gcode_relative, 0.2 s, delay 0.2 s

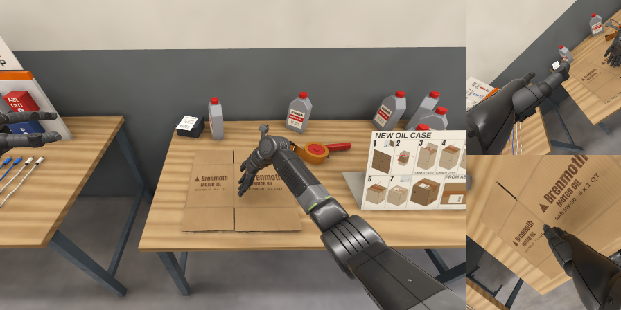R 580 22 909, 6 94 -34, 16 -35 -92, 30, tips 56 104 74, 27 143 97, 5 153 102, -17 144 98, -39 120 89. L 332 356 1219, 14 -1 -99, -99 8 -14, 13, tips 104 -64 62, 26 -144 97, 5 -40 64, -10 -37 59, -21 -38 55. Base. Head 0 43. Camera 75 -7 1482, 72 0 -69, 0 -100 0

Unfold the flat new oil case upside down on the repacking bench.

T1 G91 G1 X-0.2 Y-0.5 Z0.2 A0.0 B0.0 C0.0 S29.7
T1 M100 (little) -0.3 1.4 -1.2
T2 G91 G1 X-0.5 Y-0.5 Z0.2 A-0.2 B0.0 C0.0 S12.8
M100 (base) -0.1 0.5 0.0
